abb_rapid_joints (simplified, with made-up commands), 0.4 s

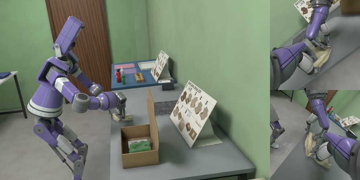R joints 76 52 -72 96 98 -57 -60, 445 -142 25, 0 1 -100, -1 100 1, 0, tips 15 39 124, 23 50 125, 5 50 126, -12 47 122. L joints 57 12 -73 113 -2 -97 69, 398 -68 29, 3 0 -100, -100 8 -3, 28, tips 15 -26 124, 21 -68 125, 4 -69 125, -12 -67 122. Torso joints 444. Base. Camera 492 -1744 779, 5 94 -33, 99 -8 -9
T_ROB_R: MoveAbsJ [76.2,51.5,-71.8,95.8,98.4,-57.0,-60.3], v10, fine, tool0;
T_ROB_R: g_MoveTo 0.0;
T_ROB_R: Set_thumb [14.6,38.6,124.3];
T_ROB_R: Set_index [22.7,49.5,125.1];
T_ROB_R: Set_middle [5.4,49.6,125.6];
T_ROB_R: Set_ring [-12.4,46.7,121.6];
T_ROB_L: MoveAbsJ [57.1,12.2,-72.6,113.3,-1.6,-97.2,69.3], v10, fine, tool0;
T_ROB_L: g_MoveTo 27.6;
T_ROB_L: Set_thumb [15.2,-25.9,124.1];
T_ROB_L: Set_index [20.9,-68.3,124.9];
T_ROB_L: Set_middle [4.0,-68.6,124.8];
T_ROB_L: Set_ring [-12.2,-67.3,121.5];
Set_torso [443.5];
Set_base [0.0,0.0,0.0];

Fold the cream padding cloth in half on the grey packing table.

T_ROB_R: Set_thumb [18.9,69.1,109.7];
T_ROB_R: Set_index [18.7,32.6,116.5];
T_ROB_R: Set_middle [5.0,38.4,119.5];
T_ROB_R: Set_ring [-12.3,47.0,122.0];
T_ROB_L: MoveAbsJ [57.1,12.1,-72.6,113.3,-1.5,-97.2,69.2], v10, fine, tool0;
T_ROB_L: g_MoveTo 18.1;
T_ROB_L: Set_thumb [15.3,-31.3,124.2];
T_ROB_L: Set_index [20.9,-63.9,124.9];
T_ROB_L: Set_middle [4.0,-62.3,124.8];
T_ROB_L: Set_ring [-12.2,-59.5,121.5];
Set_base [0.0,-0.2,0.0];
